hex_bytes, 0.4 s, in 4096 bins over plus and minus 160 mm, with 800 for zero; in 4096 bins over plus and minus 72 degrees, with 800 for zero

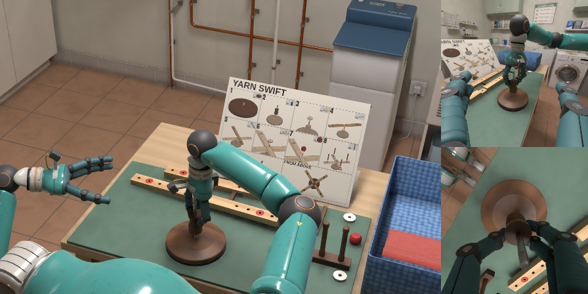R -32 1124 1305, -3 100 3, -38 -4 92, 15, tips 0 -15 144, 12 23 147, -12 11 144. L -257 994 1287, 99 7 10, 10 0 -100, 126, tips 0 75 145, 12 -74 147, -12 -74 147. Base. Camera 1225, 1 57 82, 100 -2 0

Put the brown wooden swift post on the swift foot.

7E67EB8577E9813800FFF800800800800800800800800800800800800800800800000800800800800800800800800800800800800
